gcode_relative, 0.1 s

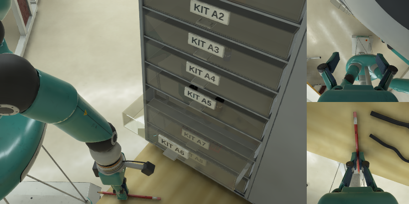R 462 -137 18, 13 -2 -99, -11 -99 1, 6. L 491 124 478, 0 0 -100, 0 -100 0, 96. Camera 572 -626 857, -3 70 -71, 100 3 -1

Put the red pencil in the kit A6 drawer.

T1 G91 G1 X-1.0 Y0.0 Z10.0 A0.0 B0.0 C0.0 S0.0
